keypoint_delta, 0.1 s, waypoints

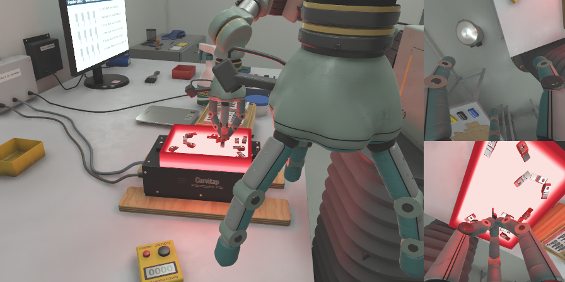R 41 344 743, 0 100 0, 13 0 99, 0, tips 0 -7 147, 7 6 147, -6 4 146. L 90 191 232, 0 100 0, 5 0 100, 142, tips 0 82 147, 71 -41 147, -71 -41 147. Base. Camera 517, 1 45 89, 100 -2 0

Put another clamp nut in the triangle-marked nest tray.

R499476519496499496505499503t500511494i486490490m513492491 L500500500500500500500500500 B501501500
